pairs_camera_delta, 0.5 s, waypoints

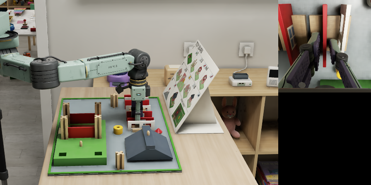R -7 103 1822, -2 93 37, 8 37 -92, 17. Base. Camera 815, 2 -93 -37

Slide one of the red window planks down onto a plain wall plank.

position x=+0 y=+1 z=+0 rotation rx=+0.0 ry=+0.0 rz=-0.1 grip=-17 | base forward=+0 left=+0 turn_left=+0.0
